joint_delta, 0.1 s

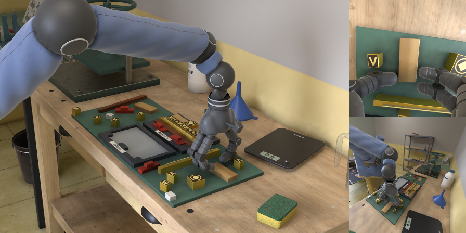R joints 2 134 -25 98 -62 40 -57, 488 -829 909, -1 0 -100, -90 44 1, 37, tips 0 -30 159, 15 29 160, -15 29 160. Torso joints 399. Base. Camera -680 -1281 1626, 81 41 -42, 45 -89 1

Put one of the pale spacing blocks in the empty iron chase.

R502495498505503492504491t500504500i500496500m500496500 B500500500
